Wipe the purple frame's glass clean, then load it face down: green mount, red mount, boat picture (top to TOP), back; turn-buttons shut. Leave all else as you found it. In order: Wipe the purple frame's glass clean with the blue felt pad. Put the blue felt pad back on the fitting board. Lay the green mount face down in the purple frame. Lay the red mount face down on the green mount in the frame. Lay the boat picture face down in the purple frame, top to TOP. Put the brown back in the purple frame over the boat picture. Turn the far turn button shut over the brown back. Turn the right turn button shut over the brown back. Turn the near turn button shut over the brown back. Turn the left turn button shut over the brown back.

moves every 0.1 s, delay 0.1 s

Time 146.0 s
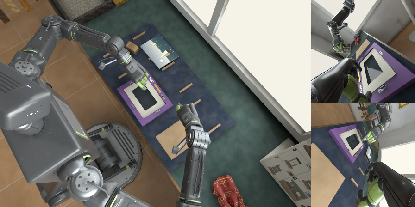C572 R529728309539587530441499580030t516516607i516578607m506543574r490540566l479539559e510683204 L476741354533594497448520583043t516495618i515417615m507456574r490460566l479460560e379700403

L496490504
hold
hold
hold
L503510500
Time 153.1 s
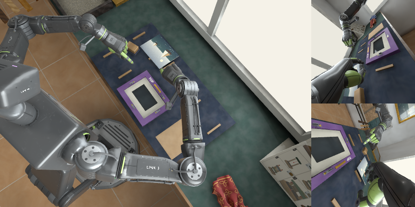C572 R513732357524590537425493566030t516516607i516578607m506543574r490540566l479539559e521686249 L454737391528596505416522550000t533422594i529390621m505460564r490463559l478463554e346698401

R503508530500504507500 L516501528495484502500
R503508531500504507500 L516501528495484502500
R502507531500504508500 L516500528495484503500
R502506531500504508500 L516499528495484503500
R503505531499504507500 L516499528495484502500e519495502
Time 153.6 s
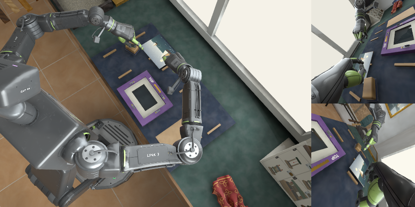C572 R514737374513593534432483571030t516516607i516578607m506543574r490540566l479539559e520692266 L463738407521598502404521520000t533422594i529390621m505460564r490463559l478463554e354698402

R503505530499504507500 L516500529495483502500
R502506529500504507500 L516501529495483503500
R502509527500504506500 L516504527495484503500
R502509524500503505500 L516509526495485502500
R502508520500503505500 L514513525496486502500
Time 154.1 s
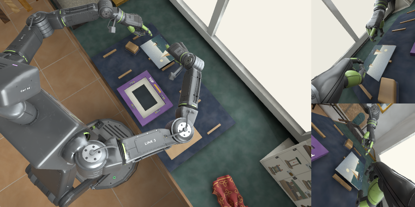C572 R515741391502595532440476576030t516516607i516578607m506543574r490540566l479539559e514696284 L472740422516599497402516488000t533422594i529390621m505460564r490463559l478463554e366697402

R501506515500502504500 L511512520497488502500
R501504510500502502500 L508509514498491501500
R500501505501501501500 L504505507499495501500
hold
hold
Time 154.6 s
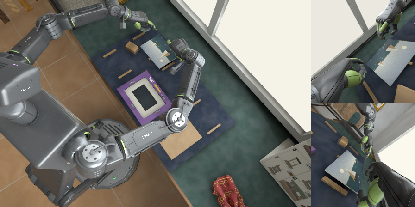C572 R516744397498595532444472578030t516516607i516578607m506543574r490540566l479539559e509697294 L477746431514599494405512471000t533422594i529390621m505460564r490463559l478463554e376698400

hold
R499499499
hold
R499499499 L500499499
R499499498
L500498498
hold
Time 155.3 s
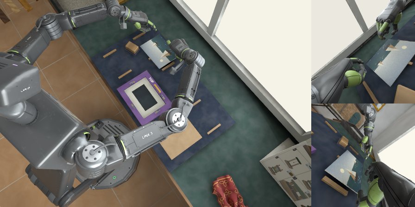C572 R516745397498595532443472578030t516516607i516578607m506543574r490540566l479539559e509698294 L477746431514599494405512471000t533422594i529390621m505460564r490463559l478463554e376697400

hold
L499499499
R500502498 L498504499
R501509497e498501503 L496514500
R501512496 L496518501
R500509497 L498515500
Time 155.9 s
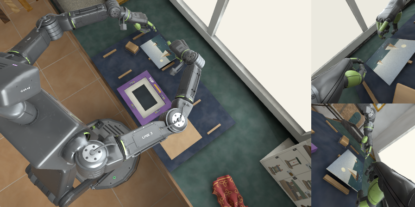C572 R516747397498595532443472578030t516516607i516578607m506543574r490540566l479539559e508698294 L477749431514599494405512471000t533422594i529390621m505460564r490463559l478463554e376699400

R499507498 L498510499
R499505499 L499507498
R499504499 L499505499
R500504499 L499505499
R500503498 L499505499i499500500
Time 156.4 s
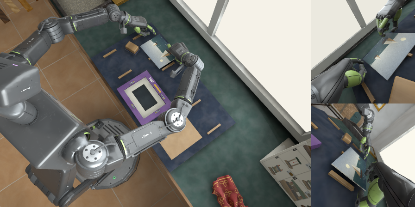C572 R516751396498595532443472578030t516516607i516578607m506543574r490540566l479539559e507700294 L476755431514599494405512471000t533422594i529390621m505460564r490463559l478463554e376702398

R499501499 L499503499500500500500
Li499502501
Li499502501
hold
R499498500 L500501497
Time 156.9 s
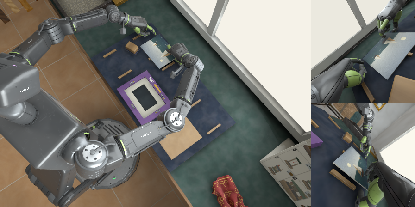C572 R517752396498595532443472578030t516516607i516578607m506543574r490540566l479539559e507700295 L476756431516599494405514472000t533422594i530389621m505460564r490463559l478463554e376703398

R497498502 L502499494i498502501
R496499503 L502499494
R496499503 L501501496i500502501
R497499503 L500502497
R497498502 L500502497
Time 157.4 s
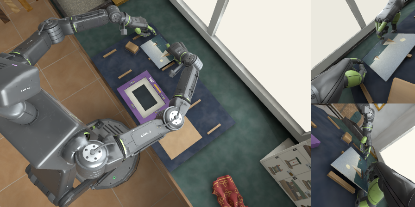C572 R515752398498595532443472578030t516516607i516578607m506543574r490540566l479539559e506700296 L477755430516599494405513471000t533422594i527390622m505460564r490463559l478463554e376702398

R497492502 Li502502500
R497481503
R496474504
R494472505500501499500 Li502502501
R492473508501501499500
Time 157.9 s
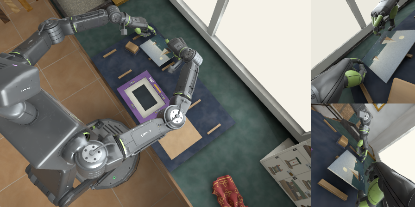C572 R514745400499595532444473578031t516515607i516578607m506543574r490540566l479539559e507698297 L477755430516599494405514471000t533422594i527391621m505460564r490463559l478463554e376703398

R490474511502501499500 Li503502501
R489474513502501499500t500501500e500487508
R486475516502501499500e498486510 Li504501501e504497500
R484476519503501499500t500503500i500498500e495488513
R482479520503501499500t500506499i500496499m500500499r500501498l500500499
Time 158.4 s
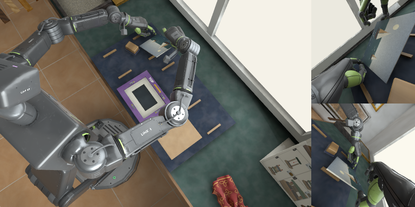C572 R510730406502594535445472579032t516514607i516578607m506543574r490540566l479539559e509690299 L477755430516599495406514470000t533422594i527391622m505460564r490463559l478463554e376702398

R482484520502501499500m500500497r500500497l500500498 Li505500500
R482487520502501499500r500500497
R482490520502501499500i500499500m500500497r500500498l501501498 Li506501500
R483493519502501499500t502504500i500497500
R488487515503502499500t501504499i500496500r500501499 Li503501499
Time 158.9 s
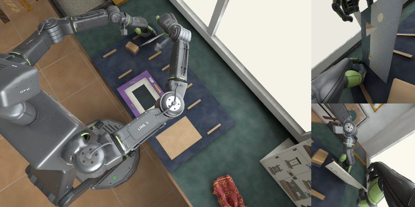C572 R502721417505592538446470579024t515520606i517574606m506544570r490540563l479540557e505685306 L477755430516599494405514470000t533422594i531390622m505460564r490463559l478463554e376702398

R489488512t501503500i500497501m500500504r500500503l500499503 Li502499499
R490491510502501499500t502509500i501496501 Li501501500
R493493508i500496501
R495496505t501509500i501490500 L498494499i500503501
R496497503501500500500i500495500 L496481503i499503501
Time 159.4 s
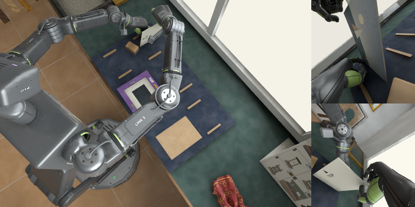C572 R497716424507591541447469579011t518529606i517567608m506544574r490540566l479539559e501682311 L477755430516599494405513471000t533422594i533389620m505460564r490463559l478463554e376702398

Rt500505500i501495500 L494471506i497502501
R500499497t500504500i501495500 L493469507i496499500
Rt500499500 L495478504
R500499498t500499500i500495500 L498489501
R499499499t500501500i500495500
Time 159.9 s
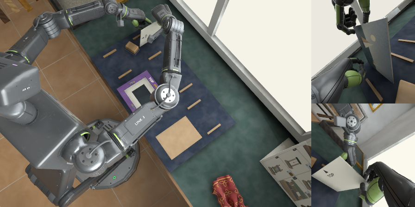C572 R497716424507591541447468579001t518535607i519558608m506544574r490540566l479539559e500682312 L474744433515599494405512471000t533422594i529391621m505460564r490463559l478463554e374697401

Rt500503500i500495500
Rt500504500i501495500
hold
Rt500499499i500499499
Rt501505496i501494496m500500499r500500499l500500499
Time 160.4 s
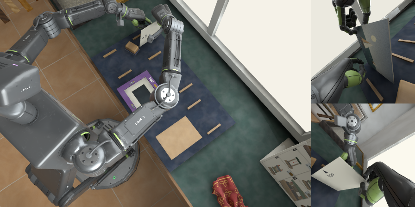C572 R497716424507591541447468579000t518537607i519553609m506543574r490540566l479539559e500682312 L474744433515599494405512471000t533422594i529390621m505460564r490463559l478463554e373697401

Rt502512492i503488492m500500497r500500497l500500497
Rt502515490i503486490l501500497
Rt502515491m500500497r500500497l501501497
R500498497t502516491i503485490m500500497r500500497l501501497 L500498498
Rm500500497
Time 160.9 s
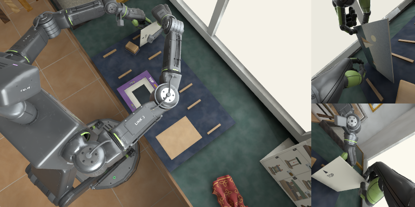C572 R497716424507591541447468579000t518538606i519552607m506544570r491540562l479540556e500682312 L474744433515599494405512471000t533422594i529390621m505460564r490463559l478463554e373697401

Rt502516490i503485489m500500497r499500497l500500498
hold
Rm500500497r500501497l500500498
hold
Rm500500497r500501498l500501499 Lt500506508i498500501
Lt497527524i494501502m501499503r500499501
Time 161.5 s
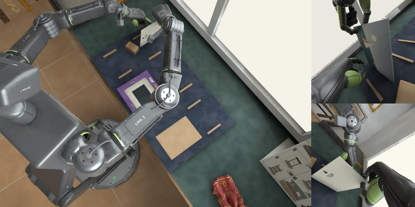C572 R497716424507591541447468579000t518538606i519551608m506544565r490541557l479540552e500682312 L474743433515599494405512471000t533423595i529390621m505460564r490463559l478463554e373696401

Lt490564531i490503502m501499505r500499503l500500501
Rm500501499r500501499l500501499 Lt487573520i490505501m501497508r500498506l501500502
Lt486558505i493503501m500497507l501499504
Lt491532496
Lt495514496r500499502
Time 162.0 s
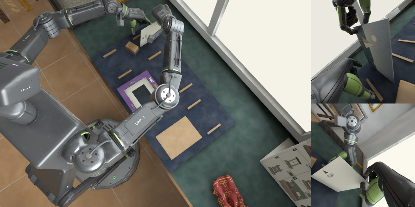C572 R497716424507591541447468579000t518538606i519551608m506545563r490542556l478542551e500682312 L474743433515599494405512471063t518503626i516394623m506457573r490461564l479462558e373696401

Lt498506498
Ll500499501
hold
hold
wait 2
R501489496502500498500 L500491499499501500500t500491502i500508502
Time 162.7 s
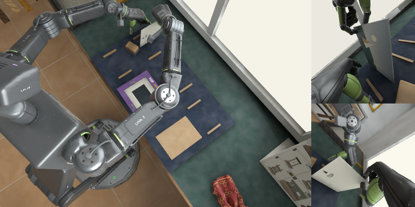C572 R497716424507591541447468579000t518538606i519551608m506545563r490542556l478542551e500682312 L474743433515599494405512471072t515513623i515394624m506457574r490460566l478461559e373697401

R502479493503498497500 L499484499498502500500t500483501i500517500
R502471488505496496500e512487489 L499477499498503500500t500485498i500516497
R501468484507495495500e516488482 L499474500498504500500t500489494i500512490
R498473480509494493500e517497478 L499470500497505500500t500490487i500512484
R494483477510493492500 L499467497496505501500t501490485i501511487
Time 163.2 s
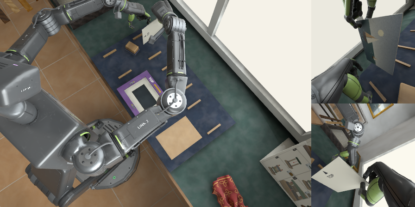C572 R498703420511586550440466572000t518538606i519551608m506545563r490542556l478542551e506677306 L474734434514598489404511476042t515493620i515416618m506457574r490460566l478461559e374693402

R493489475510493492500 L501466493496505501500t501488489i501510493
R492493475510493492500 L502469487496505501500t500495497i500499500
R491494475510493492500 L503471481496505500500t500492497i501505498m500500498r500500499l501500499
R490494474510493492500 L503475477496505500500t500496499i500503500m500500501r500500501l501500500
R490495474510492492500 L504478474496504500500t501497499m500500501e504491501
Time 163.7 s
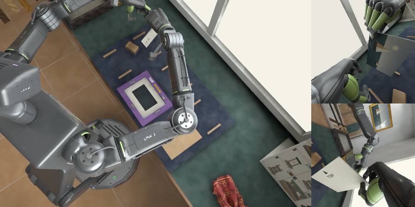C572 R494698407516572567426464556000t518538606i519551608m506545563r490542556l478542551e515681290 L475717427512597480402509484022t516479607i517428607m506457573r490460565l479461559e377686403

R491495475511492492500 L504480473497504501500t501497499i501504499m501500500r500500499l500500499e504490501
R492497475511493492500 L504480473496504501500t501500500i500501500m501500500r500500499l500500501
R492498474510493492500e504512476 L505480472496505500500t500501500i500499500m500500501r500500501l500500501
R492499473510492492500e503511475 L505480472496505500500m499500500r500500501l500500501
R492500473510492492500 L504481473497504501500
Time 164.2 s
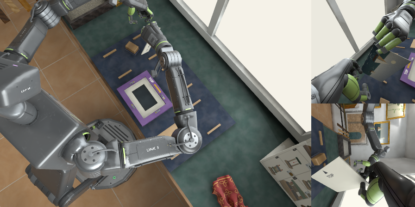C572 R490696394516554583414467538000t518538606i519551608m506545563r490542556l478542551e519688275 L478706412509596473401507492019t517477606i517430607m507457575r490460566l479461560e379682403

R492502473510493492500 L505481473497504500500
R492502473510493492500 L506483473496505500500
R493503473510492491500 L511491475496505500500
R493503474510492491500 L516499478496504501500
R493503475510493492500 L518506483496503501500
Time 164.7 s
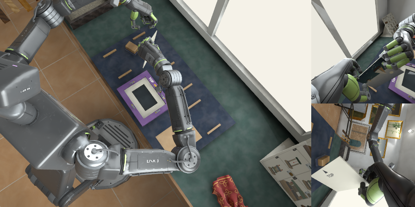C572 R486697379510535593405476519000t518538606i519551608m506545563r490542556l478542551e518697260 L483699398506594466400506500020t517477606i517429608m506457574r490460566l479461560e384679402

R494502477509494493500 L516509488497503500500
R494502482507495494500 L512509491
R495501487505496495500 L509507494499501499500
R496500493503498497500 L504503497
R498499498 L500500499500501500500
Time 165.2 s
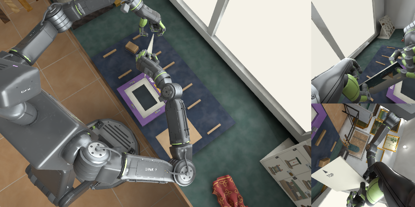C572 R483698369504521598401485508000t518538606i519551608m506545563r490542556l478542551e515705250 L490704392504592462400506504020t517477606i517429608m506457574r490460566l479461560e392681398

hold
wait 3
R498499500 L498499500
R497500501 L497499501
hold
L498498500
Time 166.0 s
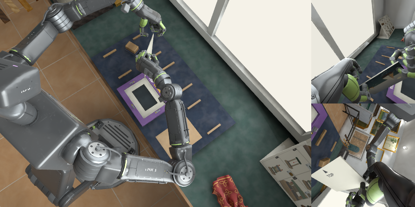C572 R483698369504521598401485508000t518538606i519551608m506545563r490542556l478542551e514705249 L490704393503592462400506505020t517477606i517429608m506457574r490460566l479461560e393681398

R499499500
hold
L499502498
L498509493500500499500
L497513490499501499500t500499500i500501500
L497512492t500494498i501506498m500500499r500500498l500500498
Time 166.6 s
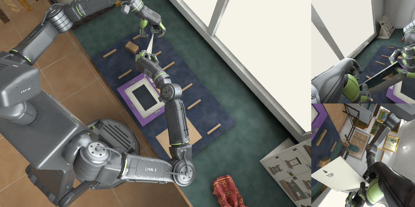C572 R483698370504521598401485508000t518538606i519551608m506545563r490542556l478542551e514706250 L490706391504592462400506505020t517477606i517429608m506457574r490460566l479461560e392683398

L498509494t500497500i500501500m501500500r500500499l501500500
L498509494t501493498i501506498m500500499r500500498l501500499e497504500
L498507495t500501501i500500501m500500501r500500501l500500501e497503500
L498503497t500496499i501506498m500500499r500500499l500500499e499501500
Lt500502501i500500501m500500501r500500501l500500501
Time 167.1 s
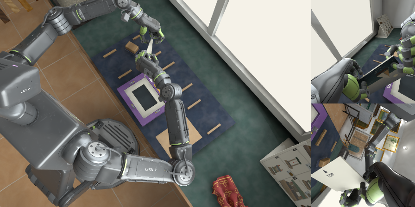C572 R483698370504521598401485508000t518538606i519551608m506545563r490542556l478542551e514705250 L490711388504592461400507505011t517471605i518434606m506457573r490460565l479461559e390686398

Lt500501501i499499501
Lt500498501i500503502
Lt500496501
Lt500495500i500505500
Lt500496500i500505500
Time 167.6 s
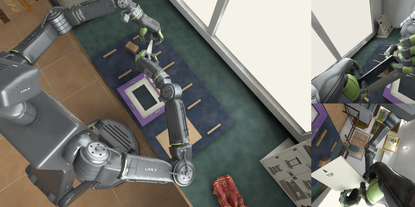C572 R483698370504521598401485508000t518538606i519551608m506545563r490542556l478542551e514705250 L490712388504592461400507505007t517469607i518438608m506457574r490460566l479461560e390686399

Li500505500
Li501505500
Lt500498500i501506500
Lt501497500i501505500
Lt500497499i500504499
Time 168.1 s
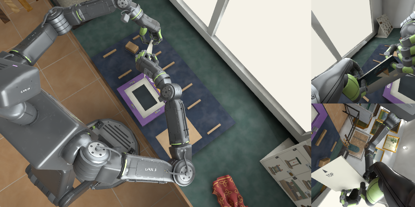C572 R483698370504521598401485508000t518538606i519551608m506545563r490542556l478542551e514705250 L490712388504592461400507505000t517465607i519446608m506457574r490460566l479461560e390686399

Lt500496499
Lt500500499i500502499
Lt501493496i502508495m500500498r500500498l500499498
Lt502487492i503513491m500500497r500500497l501500497
Lt502485490i502514489m500500497r500500497l501500497
Lt502484490i502515489m500500497r500500497l501499497
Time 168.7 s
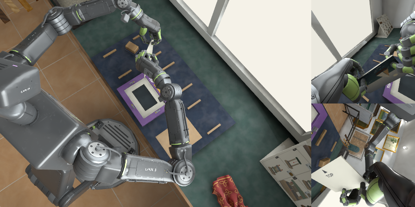C572 R483698370504521598401485508000t518538606i519551608m506545563r490542556l478542551e514705250 L490712388504592461400507505000t517463606i520449607m506457572r490460564l479461558e390686399

Rt502510494i502490493r500501500 Lm500500497r500500497l501500498
Rt500502499i500498499r500501500 Lm500500497r500500497l500500498
Rt500498500i500502500r500499500 Lm500500497r500500497l500500498
Rt500496500i500504500r500499500
Rt500492500i499511500m500500502r500499501l500499501 Lm500500497r500499498l500499498
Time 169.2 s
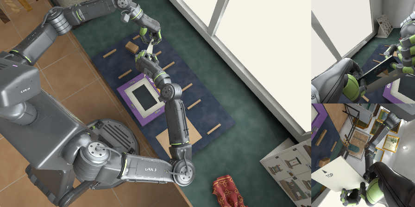C572 R483698370504521598401485508000t518536606i519553608m506545563r490542556l478542551e514705250 L490712388504592461400506505000t517463606i519449608m506457567r490460559l479460554e390686399

Rt500490501i499513500m500499506r500499502
Rt500496500i499509500r500499506l501498505
Ri499503500m500500506l501499504 Lt504484490m500499498r500499498l500499499
R498497496t499492501i498509499m500500506l501498504
R497491486t498488502i498513500r500500502l501499503e503491488
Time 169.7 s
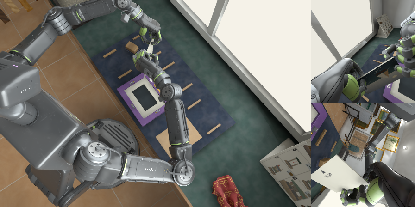C572 R483698369504521598401485508011t518528606i518566608m506544570r491540562l479539555e514705250 L490712388504592461400507505000t516463606i519449608m506456564r490459557l478459552e390686399

R497485475498500502500t498489502r500500502l500499502e504483477 Lm500499499r499498499
R502483466493502505500t498494500m500500501l500500502
R507485462489504507500r499500502
R511488462487505509500t500499499
R514494466486506509500r500500502l500501501
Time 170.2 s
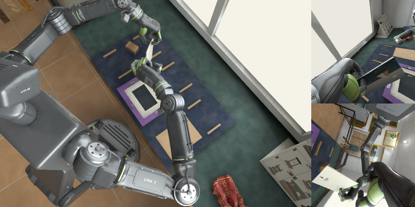C572 R486691351507535593404477516031t515515608i516578608m506544574r490540565l479538559e515691231 L490712388504592461400507505000t516463606i519449608m506455562r490457556l478458551e390686399

R517501470486506509500r500500501
R520508474486506510500 L497499497502499499500
R522515477486505510500 L494500490504496497500
R524518479486505509500 L491501482507493495500
R524519480486506509500 L488501475509490494500
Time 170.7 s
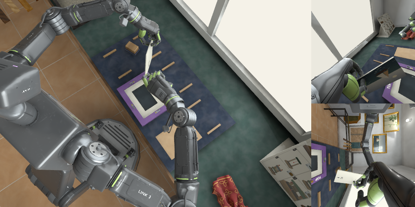C572 R497697338507558581411467532031t516515607i516578608m506544574r490540566l479539560e512682219 L489712385508594466400509502000t517463606i519449608m506455562r490457556l478458551e388687400

R524520480486506509500 L486501470510489492500
R525520480486506509500 L485502468511489491500
R525521480486506509500 L486502468511489492500
R526521480485506509500 L487502468511488492500
R526520481485506509500 L487502468511488491500
